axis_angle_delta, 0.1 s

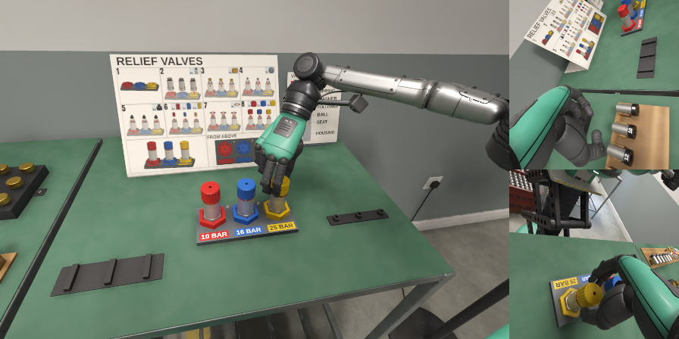R 475 -239 100, -1 1 -100, -59 81 1, 41, tips 15 18 125, 23 75 125, 7 75 126, -10 40 65, -22 39 59. L 521 361 152, 0 0 -100, -51 86 0, 13, tips 17 -27 107, 17 -67 108, 6 -43 74, -10 -41 66, -22 -40 59. Base. Head -22 31. Camera 149 -34 435, 71 -32 -63, -37 -93 6

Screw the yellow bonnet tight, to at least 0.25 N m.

right position: 0.0 0.0 0.0; rotation: -0.01 -0.02 1.00 26.0; gripper: 4.1; index: 0.0 0.0 0.0; middle: 0.0 0.0 0.0; ring: 0.0 0.0 -0.1; little: 0.1 0.0 0.0
left position: 0.0 0.0 0.0; index: 0.0 0.0 0.0; middle: 0.0 0.0 -0.1; ring: 0.0 0.0 0.0; little: 0.0 0.0 0.0
base: 0.0 0.0 0.0
head: 0.1 0.0
